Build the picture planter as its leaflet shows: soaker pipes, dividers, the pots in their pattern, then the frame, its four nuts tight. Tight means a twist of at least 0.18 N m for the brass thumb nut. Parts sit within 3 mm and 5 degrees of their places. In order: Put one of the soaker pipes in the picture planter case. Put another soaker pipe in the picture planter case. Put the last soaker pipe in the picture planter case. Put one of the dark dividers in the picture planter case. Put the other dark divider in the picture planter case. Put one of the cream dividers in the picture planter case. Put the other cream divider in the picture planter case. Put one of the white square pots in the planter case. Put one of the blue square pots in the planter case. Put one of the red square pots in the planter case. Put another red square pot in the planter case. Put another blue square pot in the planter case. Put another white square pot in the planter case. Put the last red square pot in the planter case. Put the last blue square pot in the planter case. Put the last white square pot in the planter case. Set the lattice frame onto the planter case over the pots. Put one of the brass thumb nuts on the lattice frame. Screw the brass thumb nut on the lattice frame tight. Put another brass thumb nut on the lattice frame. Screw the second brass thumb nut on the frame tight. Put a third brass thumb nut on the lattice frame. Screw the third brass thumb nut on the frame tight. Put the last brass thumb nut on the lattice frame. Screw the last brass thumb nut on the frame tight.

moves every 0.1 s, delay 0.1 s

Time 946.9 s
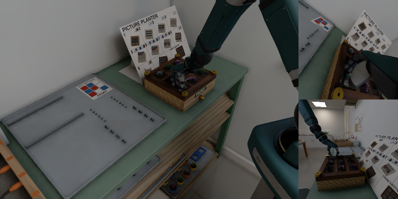C540 R531655459500600500457500590030t515524624i524569626m507569625e565526395

hold
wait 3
R501500499
hold
hold
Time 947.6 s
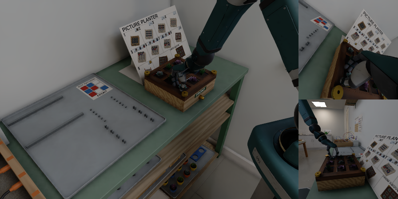C540 R532655459500600500458500591030t515524624i524569626m507569625e565526395

hold
hold
R501499499
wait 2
R500500500
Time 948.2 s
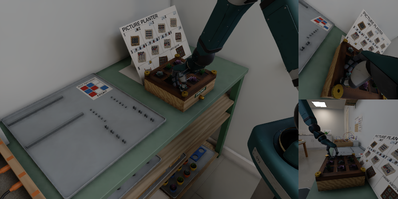C540 R532655458500600500458500591030t515524624i524569626m507569625e566526394

R498499501
R496498503
hold
hold
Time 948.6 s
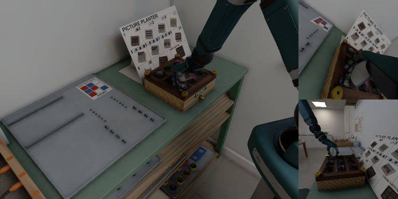C540 R531655459500600500458500591030t515524624i524569626m507569625e565526394

hold
R500488500
R499476502
R495473514
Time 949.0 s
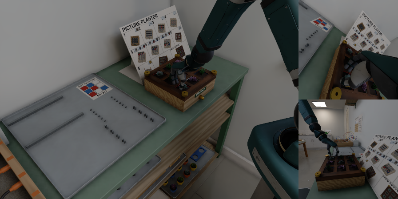C540 R531652459500600500458500591030t515524624i524569626m507569625e566525393

R490479527
R486489540
R484496546500501500500
R484500548
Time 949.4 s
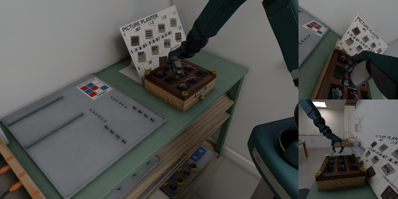C540 R526644472500600500458500591030t515524624i524569626m507569625e566524393

R484500548
R484502547
R485505544501501500500
R490515530
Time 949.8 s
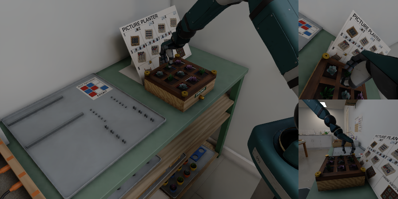C540 R519645491501600499459501591030t515524624i524569626m507569625e563536402

R496524515
R499524504
R500518500
R500510500
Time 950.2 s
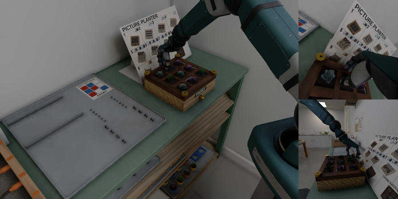C540 R517654497500600500459500591030t515524624i524569626m507569625e561547409

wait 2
R500499500500500500500
hold
R502500499
R503500498
